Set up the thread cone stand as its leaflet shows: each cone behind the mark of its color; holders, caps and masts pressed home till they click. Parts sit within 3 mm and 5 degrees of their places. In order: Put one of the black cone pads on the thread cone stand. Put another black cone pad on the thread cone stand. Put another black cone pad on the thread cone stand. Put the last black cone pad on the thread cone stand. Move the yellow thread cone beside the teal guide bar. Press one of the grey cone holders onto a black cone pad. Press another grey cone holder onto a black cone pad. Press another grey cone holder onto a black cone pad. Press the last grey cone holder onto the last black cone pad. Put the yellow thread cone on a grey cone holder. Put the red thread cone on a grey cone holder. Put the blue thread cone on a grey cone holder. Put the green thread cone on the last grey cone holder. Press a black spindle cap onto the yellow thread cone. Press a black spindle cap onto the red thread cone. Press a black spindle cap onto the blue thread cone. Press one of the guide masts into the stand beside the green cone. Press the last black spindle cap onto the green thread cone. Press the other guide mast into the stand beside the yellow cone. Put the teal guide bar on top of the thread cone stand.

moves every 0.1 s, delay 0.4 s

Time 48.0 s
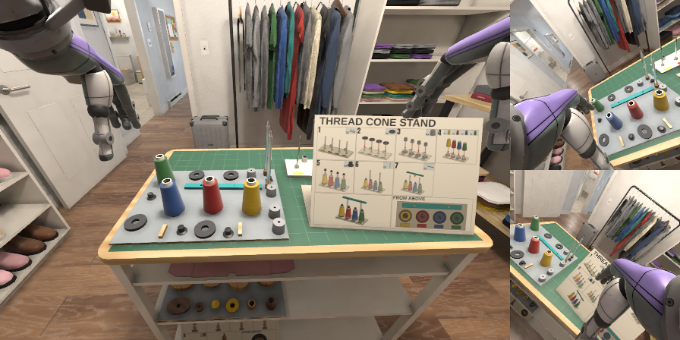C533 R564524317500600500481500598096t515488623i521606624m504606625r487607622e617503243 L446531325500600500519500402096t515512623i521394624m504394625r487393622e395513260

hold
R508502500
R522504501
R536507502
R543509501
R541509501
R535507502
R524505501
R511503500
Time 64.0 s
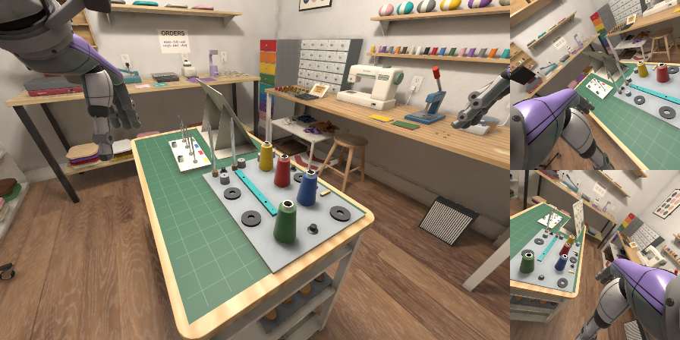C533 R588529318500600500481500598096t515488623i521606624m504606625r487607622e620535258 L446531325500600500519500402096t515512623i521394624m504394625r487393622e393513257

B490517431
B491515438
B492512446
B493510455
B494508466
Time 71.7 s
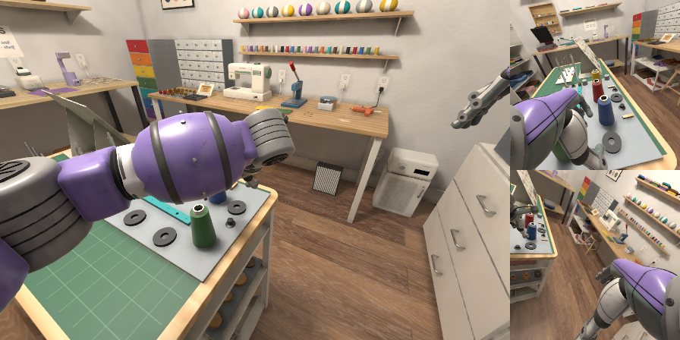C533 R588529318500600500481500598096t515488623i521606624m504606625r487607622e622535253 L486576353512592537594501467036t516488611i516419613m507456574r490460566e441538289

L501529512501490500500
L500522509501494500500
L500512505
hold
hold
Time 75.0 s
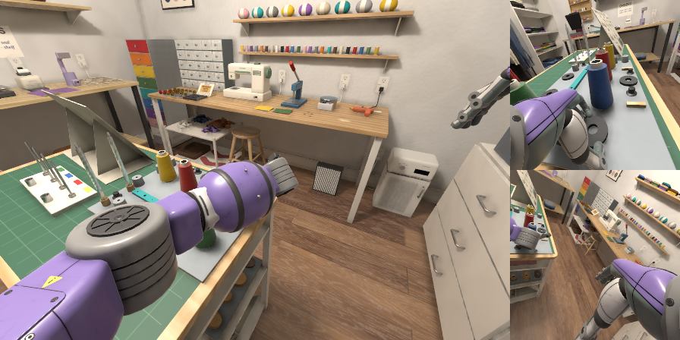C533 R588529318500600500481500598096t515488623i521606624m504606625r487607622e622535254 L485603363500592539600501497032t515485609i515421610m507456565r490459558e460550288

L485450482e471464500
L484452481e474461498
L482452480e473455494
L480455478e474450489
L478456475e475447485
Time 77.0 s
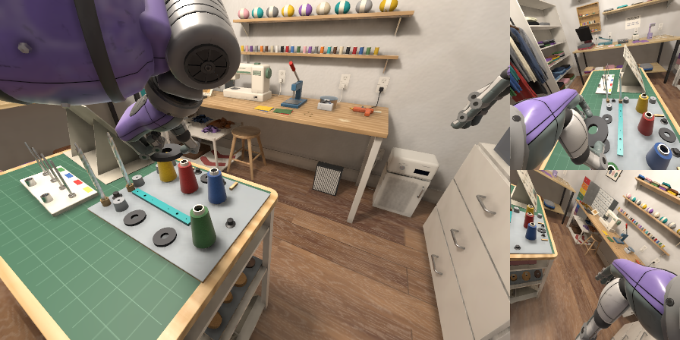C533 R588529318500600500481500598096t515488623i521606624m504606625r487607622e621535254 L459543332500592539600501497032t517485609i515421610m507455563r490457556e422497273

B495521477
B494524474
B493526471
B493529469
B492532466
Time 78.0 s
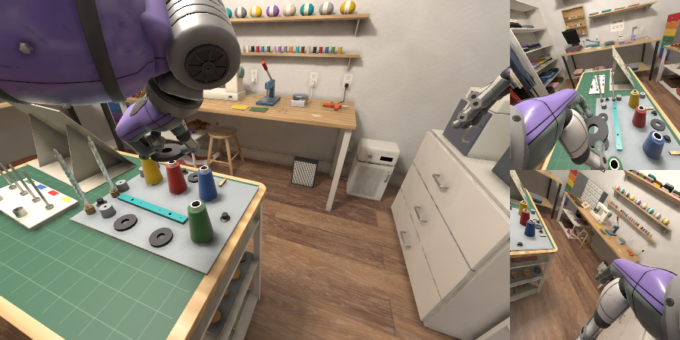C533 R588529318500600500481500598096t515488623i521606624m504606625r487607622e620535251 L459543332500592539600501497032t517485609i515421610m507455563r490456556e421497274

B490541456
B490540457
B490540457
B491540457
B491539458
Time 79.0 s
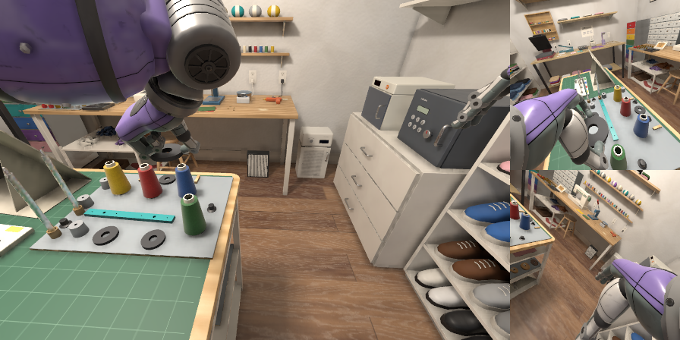C533 R588529318500600500481500598096t515488623i521606624m504606625r487607622e620535251 L459543332500592539600501497032t517485609i515421610m507455563r490456556e422497274

B493528469
B494525473
B494523475
B495519479
B496516482
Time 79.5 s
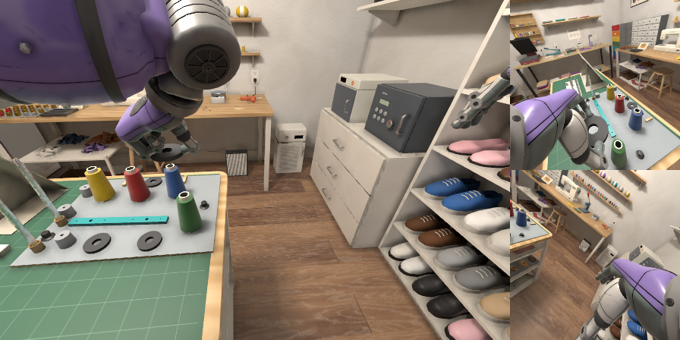C533 R588529318500600500481500598096t515488623i521606624m504606625r487607622e622535254 L459543332500592539600501497032t517485609i515421610m507455563r490456556e422497273

B497513486
B497509490
B498506494
B500503499
B503504508
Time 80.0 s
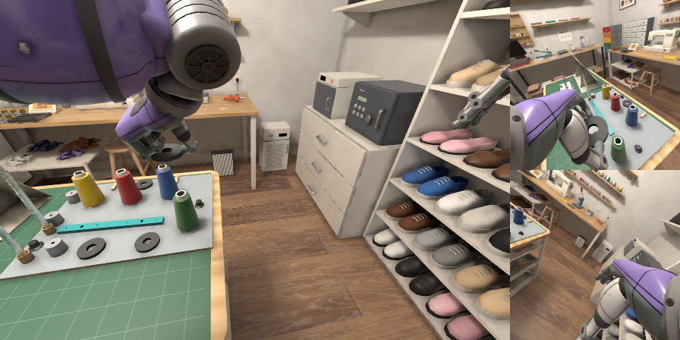C533 R588529318500600500481500598096t515488623i521606624m504606625r487607622e621535253 L459543332500592539600501497032t517485609i515421610m507455563r490456556e422497274

B507508520
B512515534
B516522547
B520528557
Lt499493499 B523532566
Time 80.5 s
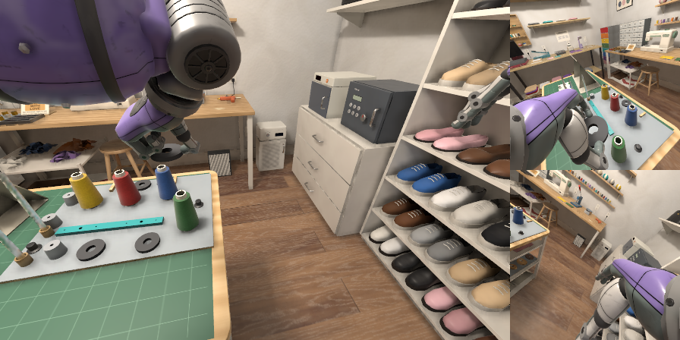C533 R588529318500600500481500598096t515488623i521606624m504606625r487607622e621535254 L459543332500592539600501497032t517485609i515421610m507455563r490456556e422497274

B524534572
B525535575
B526537578
B525536576
B523533571
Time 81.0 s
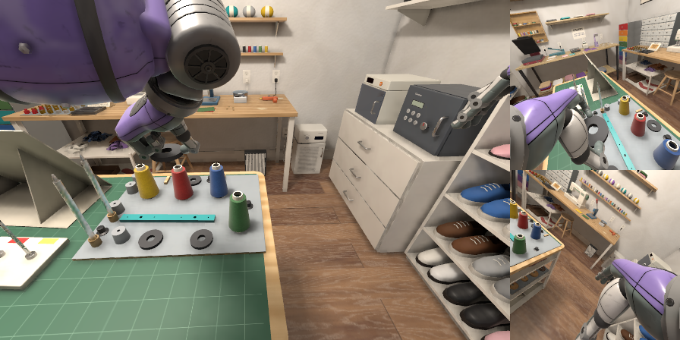C533 R588529318500600500481500598096t515488623i521606624m504606625r487607622e621535254 L459543332500592539600501497032t517485609i515421610m507455563r490456556e422497273

B521530564
B518525554
B515520544
B511514531
L502499499500500501500 B507508518
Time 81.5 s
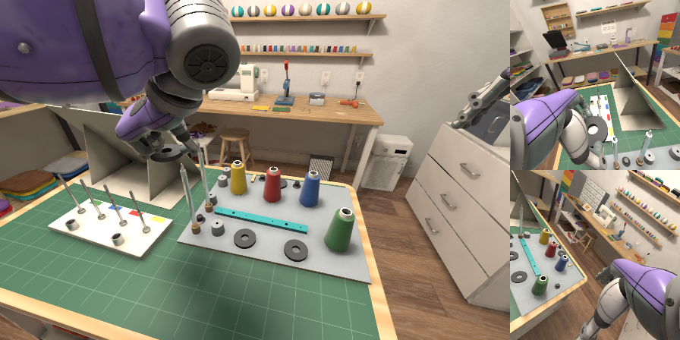C533 R588529318500600500481500598096t515488623i521606624m504606625r487607622e619535257 L459543332501592539600501497032t516485609i515421610m507455563r490456556e419497272

hold
hold
hold
Lt501494499
hold
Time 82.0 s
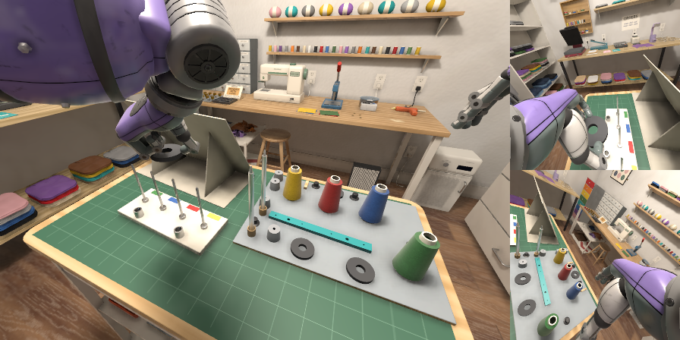C533 R588529318500600500481500598096t515488623i521606624m504606625r487607622e622535253 L459543332500592539600501497032t516485609i515421610m507455563r490456556e423497273

hold
hold
L494501505500501500500
L486502511500503500500
L478503518500506500500
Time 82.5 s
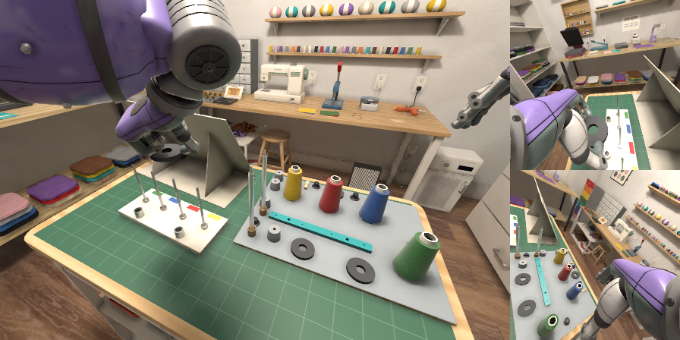C533 R588529318500600500481500598096t515488623i521606624m504606625r487607622e622535254 L459543332500592539600501497032t516485609i515421610m507455563r490456556e422497273

L473504523500509500500
L468505527500511500500
L463506530500513500500e476510490
L460508533501516499500e474512488
L460510533501517499500e476514489
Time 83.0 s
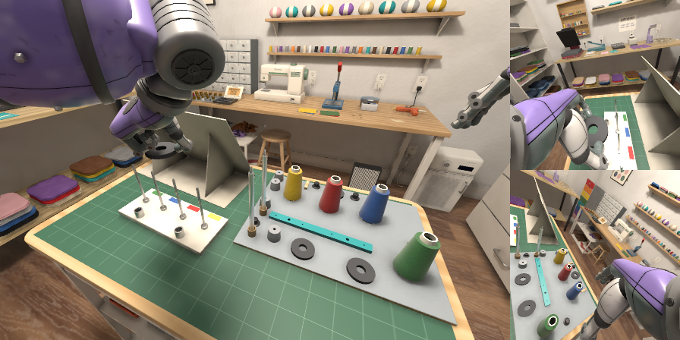C533 R588529318500600500481500598096t515488623i521606624m504606625r487607622e621535254 L453544338502592539600501491032t516485609i515421610m507455563r490456556e417500272

L461512532501516500500
L463514531501516500500
L465519530500515500500
L467523528501514500500
L474527522501512499500
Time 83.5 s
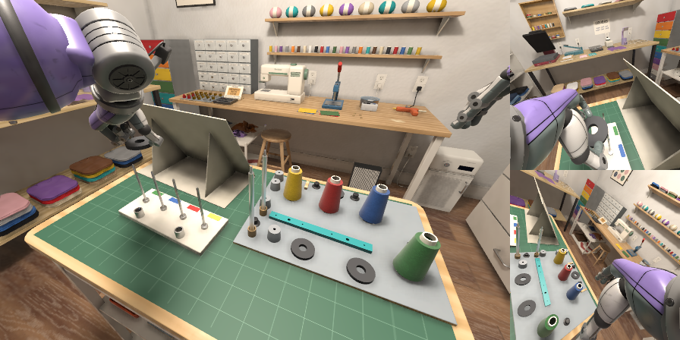C533 R588529318500600500481500598096t515488623i521606624m504606625r487607622e622535254 L433548354513592536594501465032t516485609i515421610m507455563r490456556e405507267

L481529515501509499500e495515501
L491525509e498511501
L497519504501502500500
L500511501
hold
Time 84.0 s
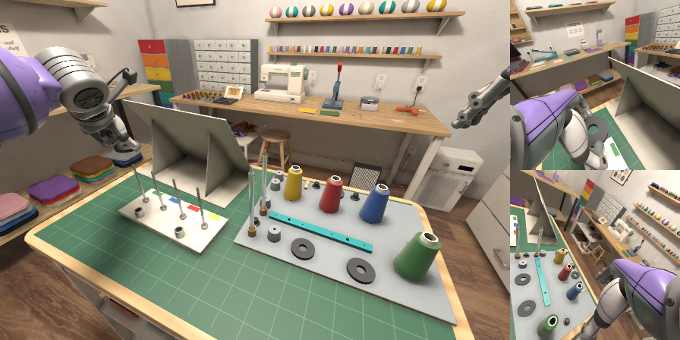C533 R588529318500600500481500598096t515488623i521606624m504606625r487607622e621535254 L418558367521592532583500445032t516485609i515421610m507455563r490456556e401516267

hold
hold
hold
L501506500
L501512501
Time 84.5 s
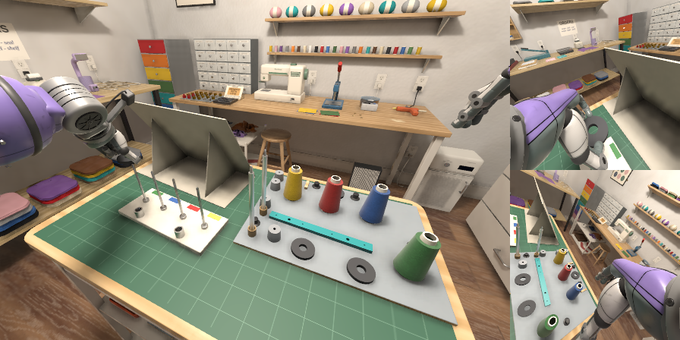C533 R588528318500600500481500598096t515488623i521606624m504606625r487607622e622535254 L416567370523592532581500441032t516485609i515421610m507455563r490456556e400519268

L501517501
L500518501
L500524500
L500531500e501513504
L500540500e502514504
L500544500500500499500
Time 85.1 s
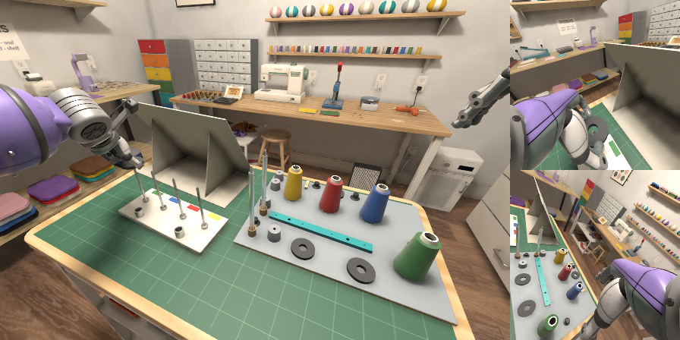C533 R588528318500600500481500598096t515488623i521606624m504606625r487607622e622535254 L416573370523592532581500441032t516485609i515421610m507455563r490456556e400523268

L500543500
L500537500t501493498i500506499
L500526500
L500518499
L500511500
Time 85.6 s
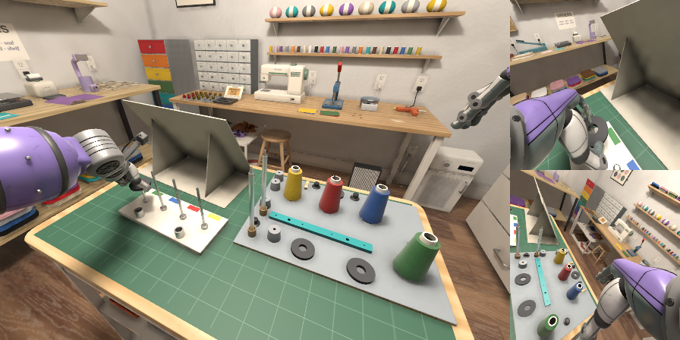C533 R588529318500600500481500598096t515488623i521606624m504606625r487607622e621535254 L416591370524592531581499441032t516485609i515421610m507455563r490456556e400529270

L500508500
L500506500
L500505500
L500503500
hold
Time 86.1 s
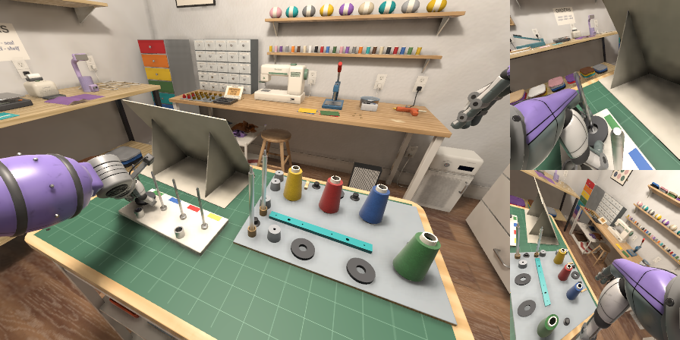C533 R588529318500600500481500598096t515488623i521606624m504606625r487607622e621535254 L416603370524592532581499441032t517485609i515421611m507455563r490456556e402537271

hold
Lt500497500i500503500
L500500500t500501500i500501500
L500498500t500501501i500499502
L500497500t500501503i500498504
Lt500502504i500498505
Lt500501504i500497505
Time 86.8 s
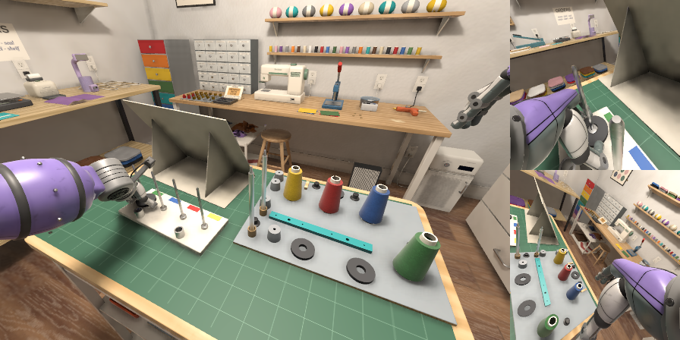C533 R588529318500600500481500598096t515488623i521606624m504606625r487607622e621535254 L416604370524592532581500441033t517486609i515421610m507455563r490456556e402538271

Lt500501503i500497504
Lt500501502
L500500500t498500498i499499497m500501512r500503510e501497502
L497490495t499497498i500500499m500502511e495488496
L494475488t499494498i500504500m500501505r500502505e487483489
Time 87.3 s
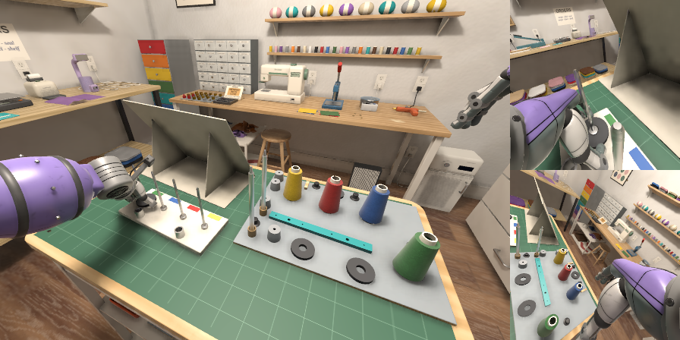C533 R588529318500600500481500598096t515488623i521606624m504606625r487607622e621535254 L416602370523592532581500441036t517488614i515419617m507455563r490456556e402537271

L494460480t500492498i501507500m500500497r500500497e481477482
L499454476t500503499i500499497m500500502r500500501
L507453474t500503501i500497500m500500503
L514454473499500500500t500506500i500495498
L523457473
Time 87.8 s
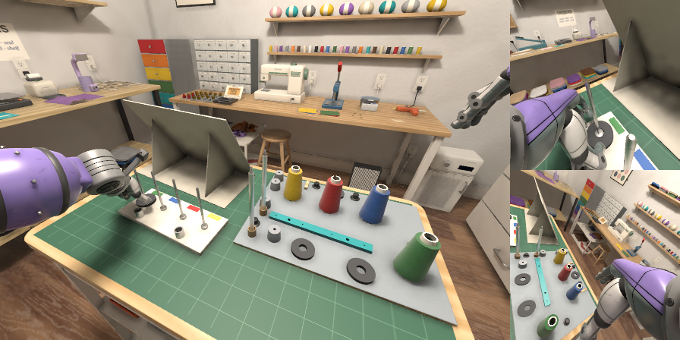C533 R588529318500600500481500598096t515488623i521606624m504606625r487607622e621535254 L415593365523592532581500441028t515483612i515422616m507457571r490460563e397530266

L530461473499501500500i500499498e497479490
L537466474499503500500e501478494
L541471476500505500500
L545475477500506500500
L547478478499506500500
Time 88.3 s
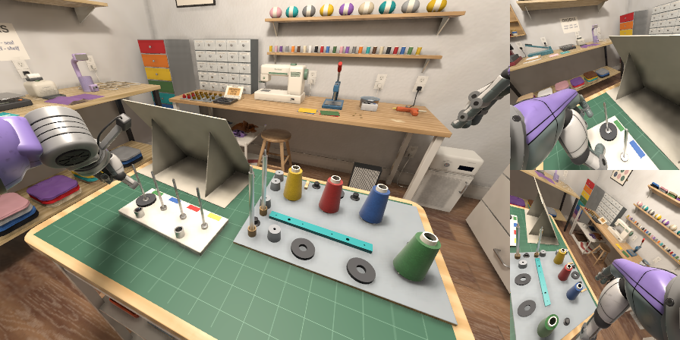C533 R588529318500600500481500598096t515488623i521606624m504606625r487607622e622535254 L422572352523592532581500441036t515488612i516418613m507457574r490460566e391521258

L549480479499506500500e515482510
L550481479499506500500e517481511
L549482480500507500500e518482511
L550482479500508500500e521483512
L550486480499508500500e523485514
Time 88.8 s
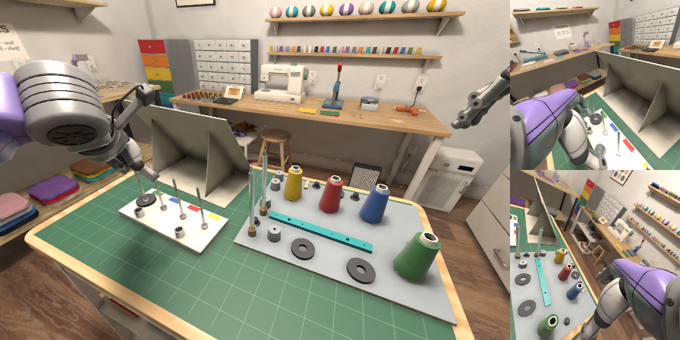C533 R588529318500600500481500598096t515488623i521606624m504606625r487607622e622535254 L444558340526592530575500434036t515488611i515418613m507457574r490460566e393513258

L552491481499508500500e527486516
L553499484500508500500e531489519
L552507487500507500500e533495521
L550516490500507500500e534500522
L549525493500508500500e535507523
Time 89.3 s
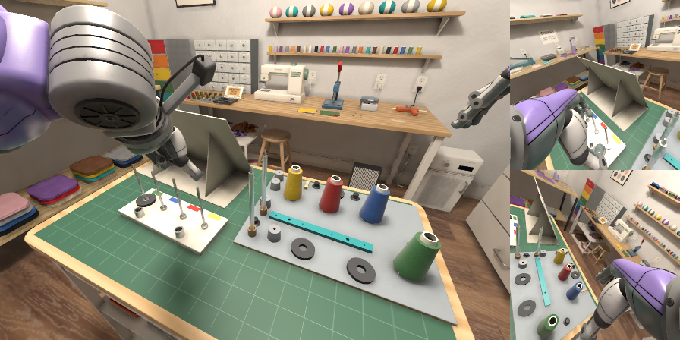C533 R588529318500600500481500598096t515488623i521606624m504606625r487607622e622535254 L471549329529592526566500425036t515488611i515418613m507457574r490460566e404503264

L545532496500508499500e534512522
L542538499500507499500
L536541502500507500500
L533545504500506500500
L530547505501506500500e527529516
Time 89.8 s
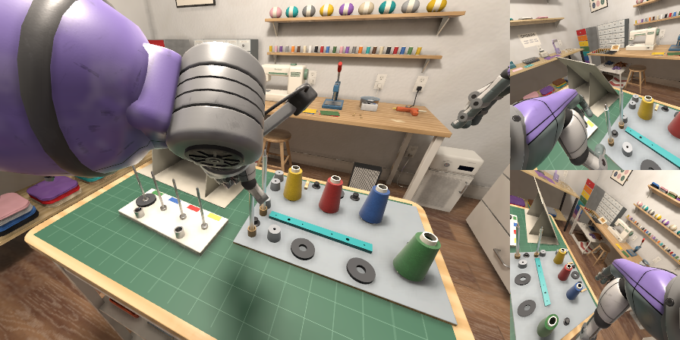C533 R588529318500600500481500598096t515488623i521606624m504606625r487607622e621535254 L500559322532592521554501416036t515488611i515418613m507457574r490460566e425503278

L528547506501506499500e525527512
L523544507500505499500e523526510
L519541506500504500500
L514530506e511527505
L509524504e506530504
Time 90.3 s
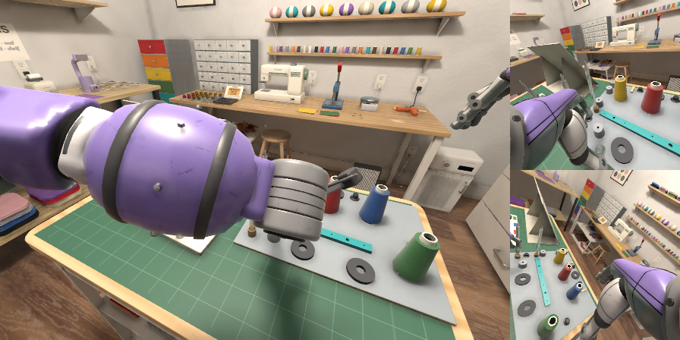C533 R588529318500600500481500598096t515488623i521606624m504606625r487607622e621536254 L516580324534592518545501411036t515488611i515418613m507457574r490460566e438514286

L504512502e502520502
L501504500e498507500
Re499501501 L500499500501501500500e500500500
Le499499500
hold
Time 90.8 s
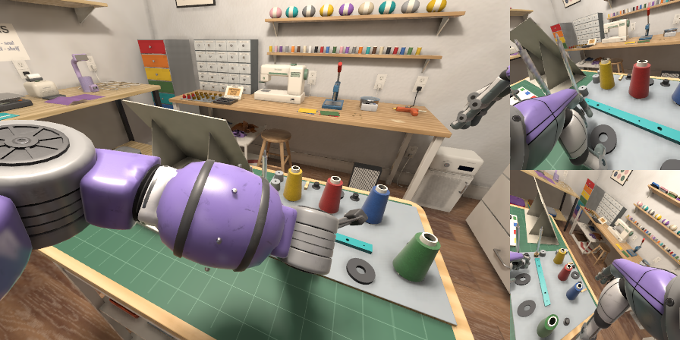C533 R588529318500600500481500598096t515488623i521606624m504606625r487607622e621535254 L524597327535592516541501409036t515488611i515418613m507457574r490460566e447528289

hold
hold
hold
L504506503e502512501
L508512505e505523501
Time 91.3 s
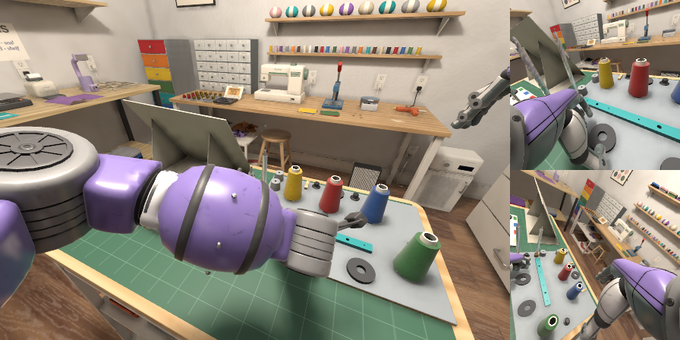C533 R588529318500600500481500598096t515488623i521606624m504606625r487607622e621535254 L525597327535592517540502408036t515488611i515418613m507457574r490460566e447530289

L508517504e504528500
L504517502500500499500e500528498
L501516501e499524498
L500511501e499516498
L500506500e500509499
Lt499500501
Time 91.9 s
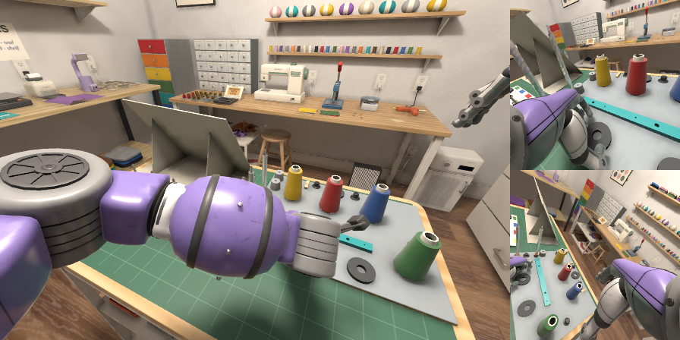C533 R588528318500600500481500598096t515488623i521606624m504606625r487607622e621535254 L527602328535592517540501408036t515488611i515418613m507457574r490460566e448541289

Li499500500
Lt500494496i500506495
Lt501489495i501512495
Lt499494499i500501501
L500501500t498499502i500503502m500500499r500500499
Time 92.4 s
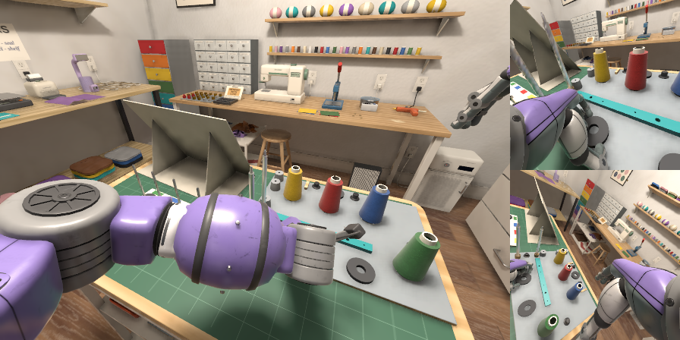C533 R588529318500600500481500598096t515488623i521606624m504606625r487607622e621535254 L527605328536592516540501408036t516488611i516418612m507457574r490460566e447545289

Lt498497502i500506501m500500497r500500497
Lt499494501i501507500
Lt499494500i501507499m500500497r500500497
Lm500500497r500500497
Li501507498m500500497
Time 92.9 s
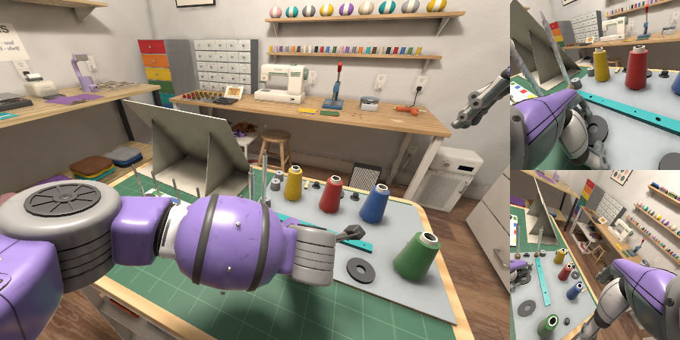C533 R588529318500600500481500598096t515488623i521606624m504606625r487607622e621535254 L527606328536592517540501408032t516485609i515420611m507457573r490460565e447545289

Lm500500497r500499497
hold
L500498500m500500497r500499497
L500488500e498504499
L500475500e497499500
L499463500t501493499m500499498r500499499
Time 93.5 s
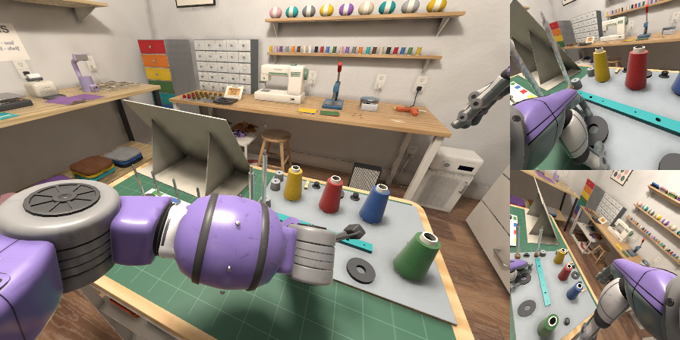C533 R588529318500600500481500598096t515488623i521606624m504606625r487607622e621535254 L527606328536592516540501408032t516485610i515421611m507457568r490459560e447545289

L497452501
L495446502e493470501
L492445503e491468500
L489444504500501500500e487468498
L484447505e483472496
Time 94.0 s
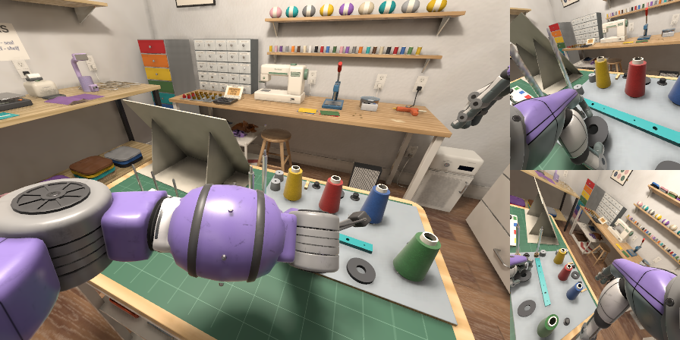C533 R588529318500600500481500598096t515488623i521606624m504606625r487607622e621535254 L527594328536592517540501408032t515486610i515421610m507456564r490458557e445540289

L479449507500501500500e480473494
L472454510500501500500
L465459513500502500500
L458467515
L452478517500501500500
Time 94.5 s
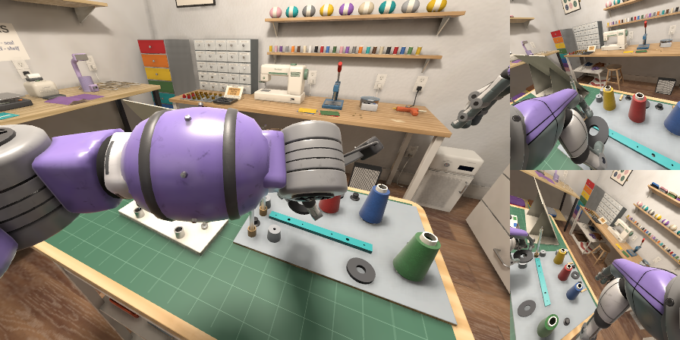C533 R588529318500600500481500598096t515488623i521606624m504606625r487607622e621536254 L521565330536592516539501408031t516485610i516422610m507456563r490457556e437525288

L448489518500501500500e462501484
L447499518e462505482
L447504518500501500500e464509481
L446508518e468512482
L446509519500501500500e470512481
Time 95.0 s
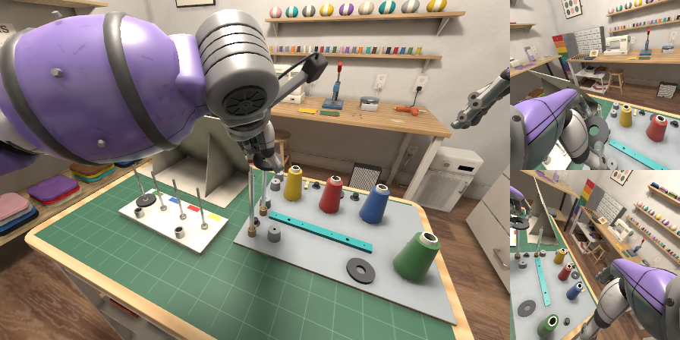C533 R588529318500600500481500598096t515488623i521606624m504606625r487607622e621536254 L499547338536592516537501407031t516485610i516422610m507456563r490457556e419521281

L446511519500502500500e473513481
L447510518e477511482
L447512518e480510483
L449513518500500500500e484509485
L448516518500501500500t501494498i500504500m500499499r500499499
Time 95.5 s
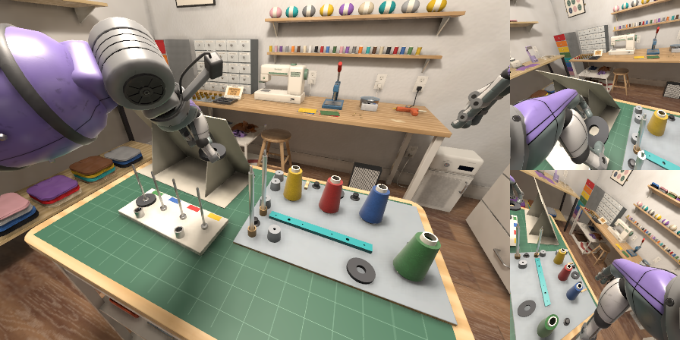C533 R588529318500600500481500598096t515488623i521606624m504606625r487607622e621535254 L474550347537592515535501406031t516485610i516422610m507456563r490457556e405525273

L452517516
L458521514
L470522510
L483521506
L493515502
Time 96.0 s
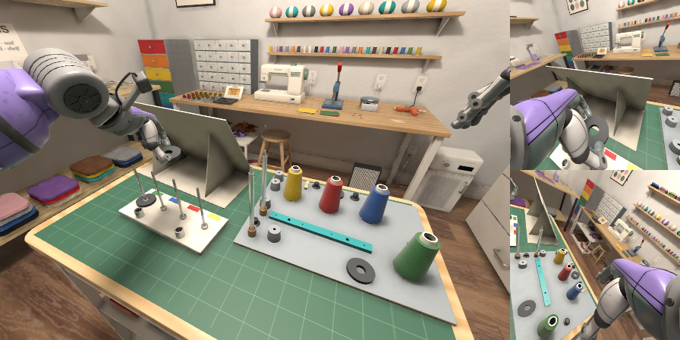C533 R588529318500600500481500598096t515488623i521606624m504606625r487607622e621536254 L446557356537592514533501406031t516485610i515422610m507455563r490457556e395531265

L498507501
hold
L501500500
hold
hold
